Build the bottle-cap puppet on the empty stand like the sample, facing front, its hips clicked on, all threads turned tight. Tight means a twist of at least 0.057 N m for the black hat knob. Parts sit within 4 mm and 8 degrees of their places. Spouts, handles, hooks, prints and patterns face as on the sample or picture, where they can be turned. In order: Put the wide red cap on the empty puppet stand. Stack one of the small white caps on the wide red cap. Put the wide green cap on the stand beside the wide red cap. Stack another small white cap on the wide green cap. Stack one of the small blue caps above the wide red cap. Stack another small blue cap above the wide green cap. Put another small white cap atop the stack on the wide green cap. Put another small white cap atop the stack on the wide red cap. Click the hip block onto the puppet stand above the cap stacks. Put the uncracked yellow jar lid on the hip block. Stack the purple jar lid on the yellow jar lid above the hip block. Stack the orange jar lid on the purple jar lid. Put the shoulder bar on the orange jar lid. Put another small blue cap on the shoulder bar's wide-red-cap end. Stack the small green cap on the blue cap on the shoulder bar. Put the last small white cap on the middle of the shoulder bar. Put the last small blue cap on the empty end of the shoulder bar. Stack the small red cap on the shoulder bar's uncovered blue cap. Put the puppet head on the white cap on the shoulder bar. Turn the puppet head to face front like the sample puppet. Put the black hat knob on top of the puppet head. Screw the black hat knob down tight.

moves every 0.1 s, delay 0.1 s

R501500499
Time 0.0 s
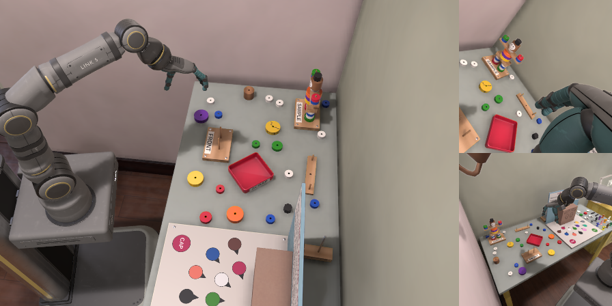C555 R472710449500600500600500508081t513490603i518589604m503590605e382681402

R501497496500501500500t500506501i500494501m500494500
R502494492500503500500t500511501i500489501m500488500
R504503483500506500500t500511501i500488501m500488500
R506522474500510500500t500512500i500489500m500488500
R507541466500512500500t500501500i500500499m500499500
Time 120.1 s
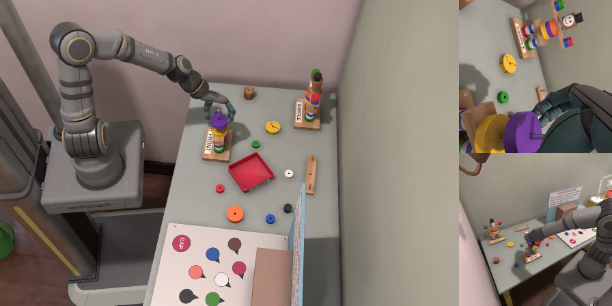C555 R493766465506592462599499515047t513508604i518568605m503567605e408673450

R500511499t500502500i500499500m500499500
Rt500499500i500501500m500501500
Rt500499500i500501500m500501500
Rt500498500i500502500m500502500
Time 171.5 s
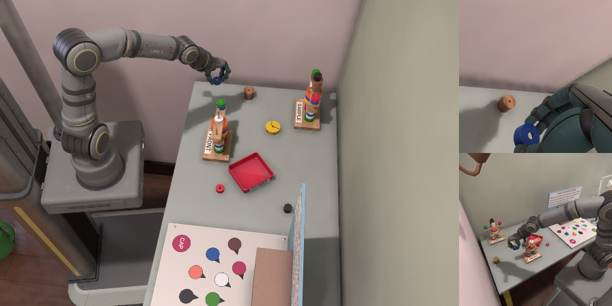C555 R490751496500600500584500555022t512521605i518556606m503556605e413670437

R501487436500517500500
R501494432499518500500
R500497432499519500500
R500498434499519500500
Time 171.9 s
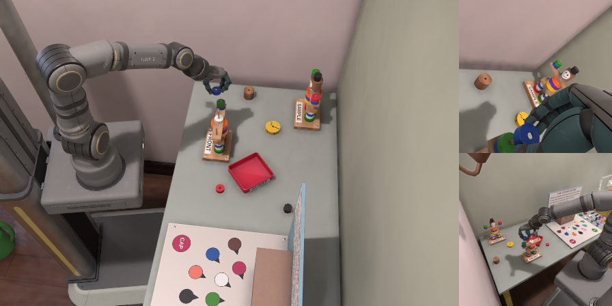C555 R491745476500600500593500538022t512521605i518556606m503556605e408668421

R501501438499517500500e483504471
R501508452499513501500
R501513468499509501500
R500512484
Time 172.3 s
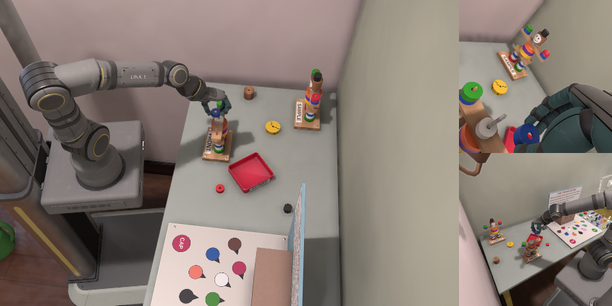C555 R491745455500600500598500518022t512521605i518556606m503556605e403669410

Rt500506499i499495499m501499500
R500502498
hold
hold
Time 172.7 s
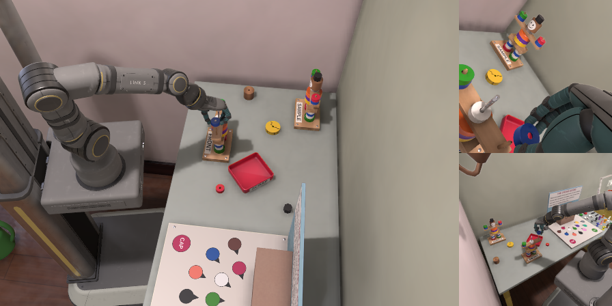C555 R491748451500600499599500514022t512521605i518556606m504556605e402669410

hold
R502509499501500499500
R502518499502500499500
R502524499
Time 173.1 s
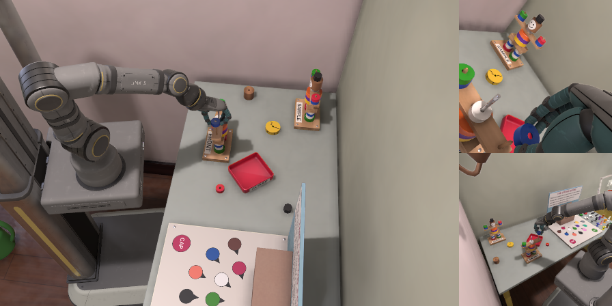C555 R491748451500600499599500514022t512521605i518556606m504556605e402669410

R502523500502500500500
R501520500
R501517500
R500516500
